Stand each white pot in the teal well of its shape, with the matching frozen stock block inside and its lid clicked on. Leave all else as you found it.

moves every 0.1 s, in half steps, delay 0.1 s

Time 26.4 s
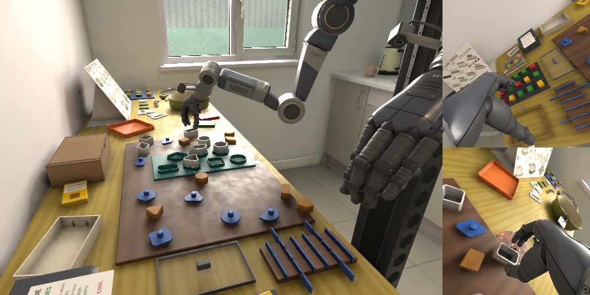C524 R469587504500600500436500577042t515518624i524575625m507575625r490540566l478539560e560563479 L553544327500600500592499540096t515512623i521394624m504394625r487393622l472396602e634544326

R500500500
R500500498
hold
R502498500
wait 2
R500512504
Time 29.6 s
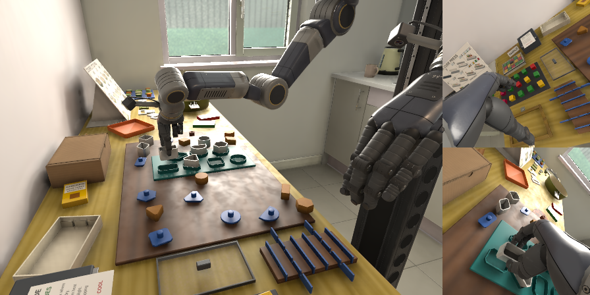C524 R458584433501600500472500596025t515526624i524565625m506566625r490542556l478541551e534540448 L553544327500600500592499540096t515512623i521394624m504394625r487393622l472396602e634544326

R500516498
R502504502
hold
hold
hold
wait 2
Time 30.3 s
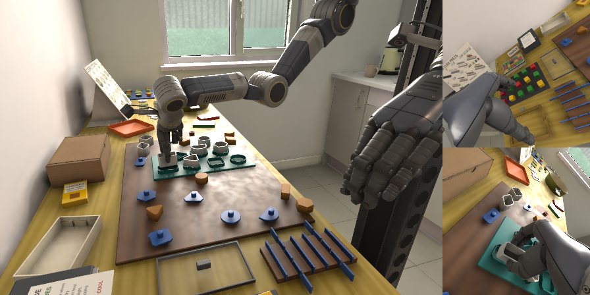C524 R458586433500600501473499596025t515526624i524565625m506566625r490543556l478542551e534540447 L553544327500600500592499540096t515512623i521394624m504394625r487393622l472396602e634544326

R502498504
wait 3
R500510506498502500500
R500520506498506500500t501510498i499495499m500496499
R500524506t500503500i500498500m500498500
R500520502500502500500t500499500i500501500m500501500
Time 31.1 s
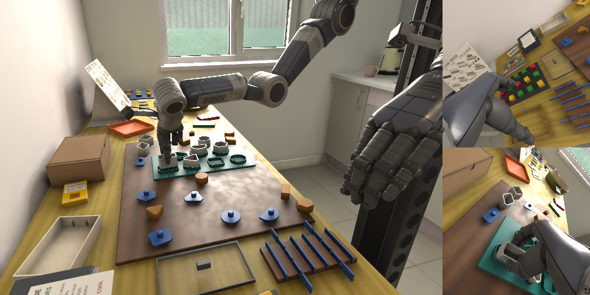C524 R458589433500600500475500597026t515525624i524566626m506566625r490543556l478542551e533540447 L553544327500600500592499540096t515512623i521394624m504394625r487393622l472396602e634544326

R502514502t500498500i500502500m500502500
Rt500497500i500503500m500504500
Rt500496500i500504500m500504500
R502496502t500495500i500507500m500506500r500498504l500498504
R502480504t500497500r500499503l500499503
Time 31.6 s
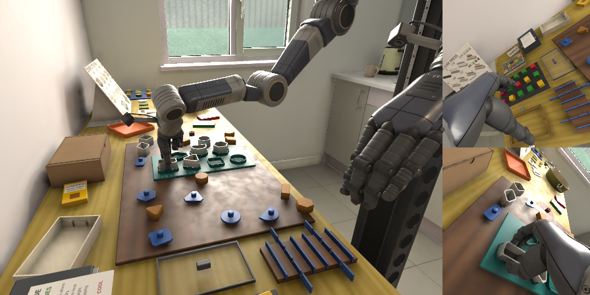C524 R458592433500600500476500597035t515521625i524570626m506571626r490543556l478542551e533539447 L553544327500600500592499540096t515512623i521394624m504394625r487393622l472396602e634544326

R500462506500498500500r500498507l501498505
R490448520500488500500r500499504
R480446538500478500500t500498500i500502500m500503500r500500504l500500502
R471466560500470500500t500494500i500506500m500506500r500500502l500500502
R461488577500464500500r500500502
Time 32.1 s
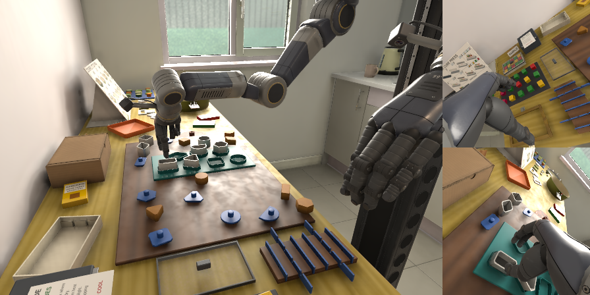C524 R455581439500600500465500593043t515518625i524576626m506576626r490541563l478540556e533542452 L553544327500600501592499540096t515512623i521394624m504394625r487393622l472396602e634544326

R457498583500462500500r500500502
R455500581500462500500r500500502l501500502
R457500581500462502500r500499501
R457500581500462502500r500499501
R457498581500462500500
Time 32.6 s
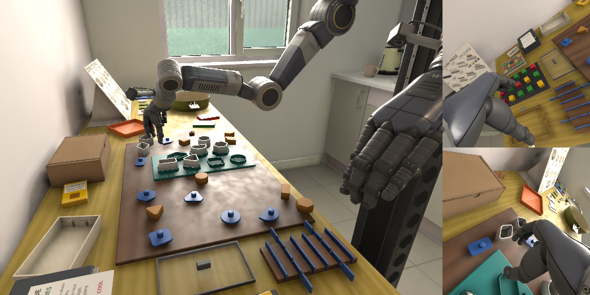C524 R443580460500600500434500575053t515513625i524580626m506580626r490541566l479539559e534547466 L553544327500600500592499540096t515512623i521394624m504394625r487393622l472396602e634544326

R457500581500462500500
R457510581500462502500
R459520579500464502500
R469526562500468502500
R479526542500476502500
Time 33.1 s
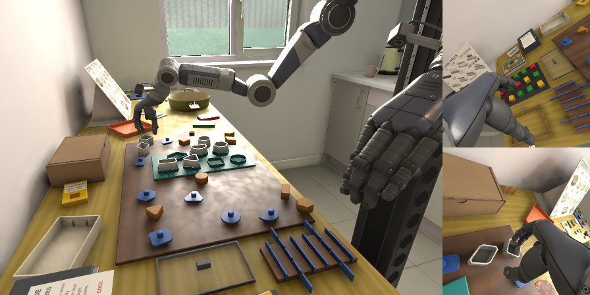C524 R431583482500600500412500548053t515513625i524581626m506580626r490540566l479539559e531546477 L553544327500600500592500540096t515512623i521394624m504394625r487393622l472396602e634544326

R492516520500486500500
R500504506
hold
hold
hold
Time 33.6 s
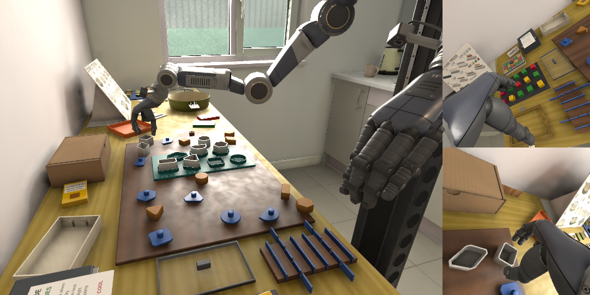C524 R428586486500600500408500540053t515513625i524581626m506580626r490540566l479539559e531545478 L553544327500600500592499540096t515512623i521394624m504394625r487393622l472396602e634544326

hold
R502500498
hold
hold
hold
R500512502
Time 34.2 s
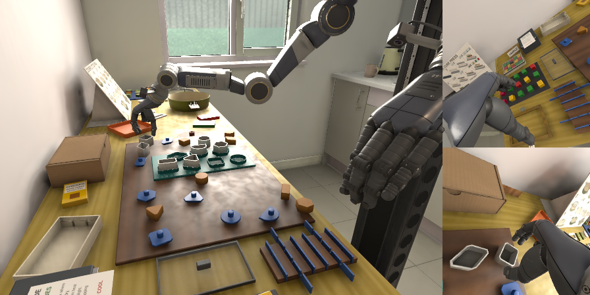C524 R428587485500600500408500540053t515513625i524581626m506580626r490540566l479539559e531545478 L553544327500600500592499540096t515512623i521394624m504394625r487393622l472396602e634544326

R498526504t500504500i500496500m500495500
R500528502t500505500i500495500m500494500
R502524502i500495500m500494500
R502516500t500504500i500494500m500494500
R502508500t500505500i500494500m500494500
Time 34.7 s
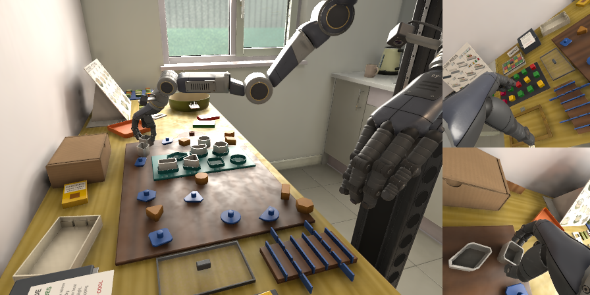C524 R428593486501600500408500540041t515518625i524574626m506573626r490540566l479539559e531545478 L553544327500600500592499540096t515512623i521394624m504394625r487393622l472396602e634544326

Rt500505500i500494500m500494500
R502498500t500502499i500498499m500499499
R502486500t501507499i500497499m500497499r500500499l500500499
R504466500t501513498i499495499m500495498r500500497l500500497
R514440494500496500500t501515497i499494499m500493498e504504508
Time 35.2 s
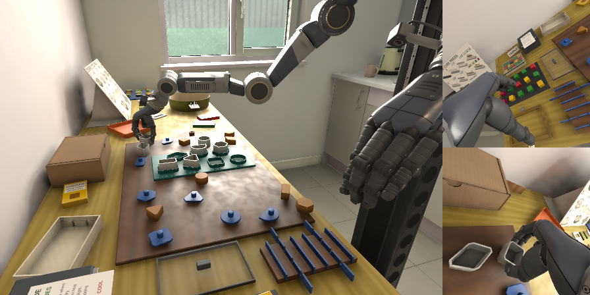C524 R428590485500600500408500540038t515519625i524572625m507571626r490540565l479539558e531545478 L553544327500600500592499540096t515512623i521394624m504394625r487393622l472396602e634544326

R528428486500490500500i499493499r500500497l501500497e512510508
R552436471500484500500t501514497i499492498m499492497r500500497l501501498
R571452457500478500500m499492498r500500497l501501498
R583476449500476500500r500500497l500500498
R587492447500476500500
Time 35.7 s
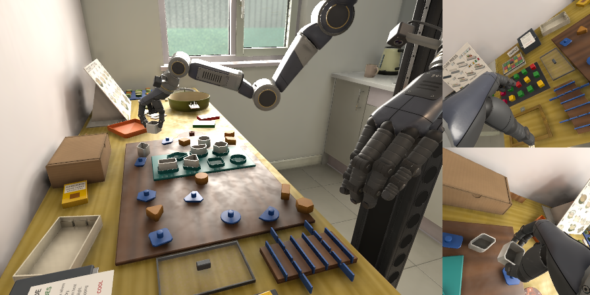C524 R442576476499600501403499525037t515519624i523571625m506571625r490540560l479540554e541554478 L553544327500600500592499540096t515512623i521394624m504394625r487393622l472396602e634544326

R589500445500476498500r500501497l500500498
R587500445498476498500
R587500447498474498500
R587502447500474498500r499501498l500501499
R587502447500476498500
